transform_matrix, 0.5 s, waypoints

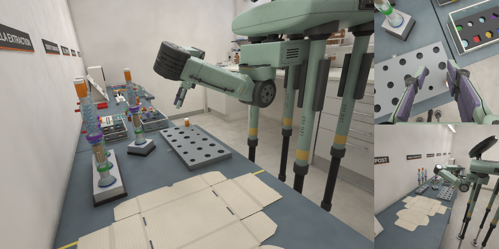R 434 -320 950, 40 -15 -90, -35 -94 0, 40. Base. Camera 758 586 1200, -34 -87 -36, -91 40 -8
matrix: 0.848 -0.346 0.403 0.434 -0.313 -0.938 -0.147 -0.320 0.429 -0.002 -0.903 0.950; gripper: 0.040
base: 0.000 0.000 0.000

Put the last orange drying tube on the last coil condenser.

matrix: 0.873 -0.263 0.411 0.385 -0.238 -0.965 -0.111 -0.347 0.425 -0.001 -0.905 0.888
